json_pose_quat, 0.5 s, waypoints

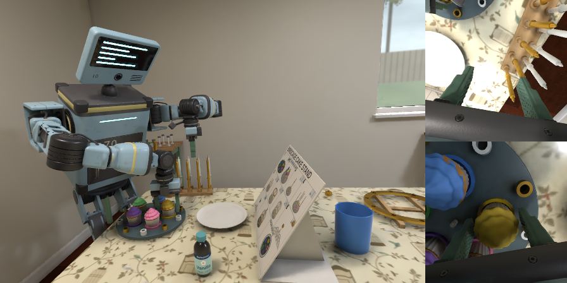R 435 12 45, -1 1 -100, 70 71 0, 66. L 404 203 231, 0 0 -100, -71 71 0, 66. Base. Camera 1138 -480 470, -66 73 -19, 75 66 -6
{"right": {"position": [0.435, 0.012, 0.045], "rotation": [0.007, -0.379, -0.925, -0.001], "gripper": 0.066}, "left": {"position": [0.404, 0.203, 0.231], "rotation": [0.000, 0.383, -0.924, -0.002], "gripper": 0.066}, "base": [0.000, 0.000, 0.000]}

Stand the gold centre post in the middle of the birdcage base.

{"right": {"position": [0.420, -0.001, 0.145], "rotation": [0.006, -0.380, -0.925, -0.001], "gripper": 0.046}, "left": {"position": [0.405, 0.204, 0.231]}, "base": [0.000, 0.000, 0.001]}
